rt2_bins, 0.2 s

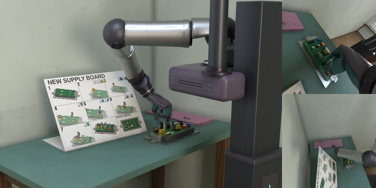R 415 -45 67, 4 -7 -100, -77 -64 1, 8, tips 15 30 124, 15 62 126, 7 44 69, -9 40 61, -22 40 56. Base. Camera -822 1010 513, 78 -59 -20, -60 -80 0

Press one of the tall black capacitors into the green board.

0 128 128 127 128 128 128 255 128 128 128 128 128 128 128 128 128 128 128 128 128 128 128 128 128 128
